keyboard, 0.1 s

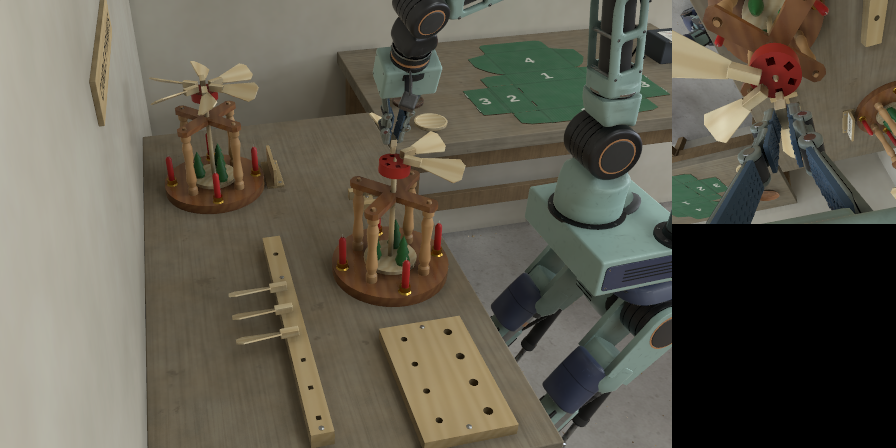R 99 605 1145, -8 92 38, -97 0 -23, 11. Base. Camera 900, 0 58 82, 100 1 0

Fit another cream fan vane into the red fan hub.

> f1 e1 x11
